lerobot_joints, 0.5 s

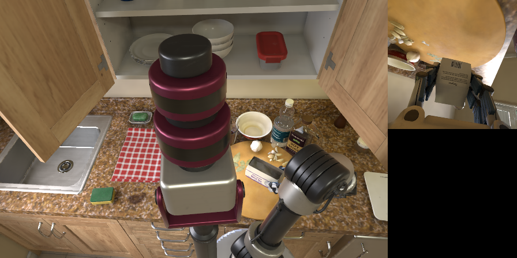R joints 53 13 132 50 68 -145, 333 -101 134, 40 65 -65, -85 52 0, 65. Torso joints 45. Camera -223 103 1047, 66 11 -74, 9 -99 -7
{"j1.pos": 53.0, "j2.pos": 13.3, "j3.pos": 131.7, "j4.pos": 49.5, "j5.pos": 68.1, "j6.pos": -145.1, "grip.pos": 54, "t1.pos": 44.6}

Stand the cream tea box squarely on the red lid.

{"j1.pos": 41.6, "j2.pos": -4.5, "j3.pos": 130.4, "j4.pos": 52.5, "j5.pos": 73.1, "j6.pos": -123.0, "grip.pos": 53, "t1.pos": 44.6}
